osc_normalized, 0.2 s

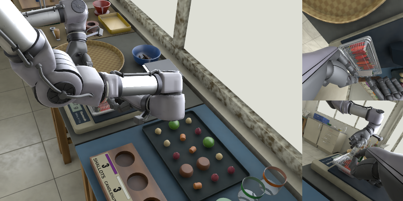R 356 -59 793, -33 38 -86, -15 88 45, 0, tips 33 78 94, 27 115 119, 5 40 64, -11 37 59, -27 36 54. L 318 44 854, 9 -98 -19, 43 -13 89, 0, tips 14 -39 125, 21 -50 125, 5 -44 66, -12 -41 59, -27 -39 54. Base. Camera 101 -697 1432, 39 65 -65, 88 -47 6

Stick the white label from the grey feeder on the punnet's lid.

[0.000, -0.003, -0.003, 0.000, 0.000, 0.000, 1.00, 0.000, 0.000, 0.000, -0.001, -0.007, 0.002, 0.000, 0.000, 0.000, 0.000, 0.000, 0.000, 0.000, 0.000, 0.000, 0.002, -0.003, 0.005, 0.000, 0.000, 0.000, 0.99, 0.002, 0.015, 0.000, 0.003, -0.016, 0.006, 0.000, 0.000, 0.000, 0.000, 0.000, 0.000, 0.000, 0.000, 0.000, 0.000, 0.000, 0.000]
